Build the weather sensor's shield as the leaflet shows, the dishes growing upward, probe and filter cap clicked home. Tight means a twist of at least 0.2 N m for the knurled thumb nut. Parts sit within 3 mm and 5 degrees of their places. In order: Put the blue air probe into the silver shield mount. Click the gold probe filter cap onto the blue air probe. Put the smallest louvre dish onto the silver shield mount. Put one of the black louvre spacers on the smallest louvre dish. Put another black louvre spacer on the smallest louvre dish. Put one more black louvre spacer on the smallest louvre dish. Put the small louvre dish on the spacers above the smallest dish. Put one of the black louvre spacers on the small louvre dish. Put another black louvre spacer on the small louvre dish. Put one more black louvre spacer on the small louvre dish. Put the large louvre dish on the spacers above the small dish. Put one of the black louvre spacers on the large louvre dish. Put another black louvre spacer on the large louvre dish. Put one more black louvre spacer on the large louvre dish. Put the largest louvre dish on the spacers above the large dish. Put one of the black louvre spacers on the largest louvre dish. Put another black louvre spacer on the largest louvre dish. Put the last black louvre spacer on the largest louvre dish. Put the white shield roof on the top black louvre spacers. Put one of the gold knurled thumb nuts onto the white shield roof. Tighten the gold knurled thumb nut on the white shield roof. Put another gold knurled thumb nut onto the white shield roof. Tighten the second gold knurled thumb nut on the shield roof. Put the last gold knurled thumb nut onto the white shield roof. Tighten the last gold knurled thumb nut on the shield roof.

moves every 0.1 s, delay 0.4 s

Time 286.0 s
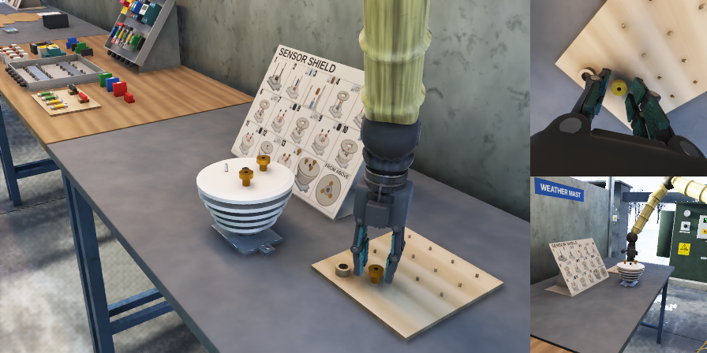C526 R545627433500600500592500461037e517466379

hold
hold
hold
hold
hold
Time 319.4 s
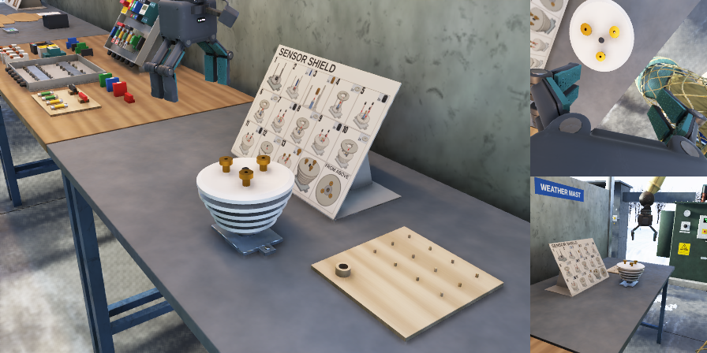C526 R468565469500600500439500421112e436401421

done
